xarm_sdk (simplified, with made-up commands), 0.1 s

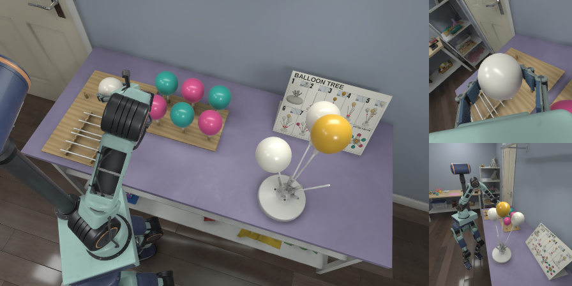R 136 565 236, -39 73 -55, 91 38 -14, 96. Base. Camera 244 -297 1225, 19 45 -87, 95 -31 5
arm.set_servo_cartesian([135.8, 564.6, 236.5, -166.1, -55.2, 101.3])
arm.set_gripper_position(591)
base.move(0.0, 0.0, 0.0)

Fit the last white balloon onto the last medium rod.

arm.set_servo_cartesian([169.0, 519.1, 243.4, -162.3, -54.9, 96.2])
arm.set_gripper_position(563)
